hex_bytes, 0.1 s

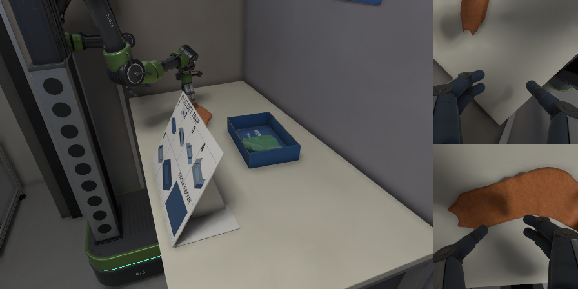R -168 555 1334, 1 100 -4, 39 -4 -92, 56, tips 0 -37 145, 12 36 147, -12 36 147. L -403 512 1369, 34 93 15, -59 34 -74, 66, tips 0 42 146, 12 -41 146, -12 -41 147. Base. Camera 625, -2 53 85, 100 4 0

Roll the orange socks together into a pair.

81273C82F7FB80179D8E980080080080080080080080080080080080080080080078B800800800800800800800800800800800800
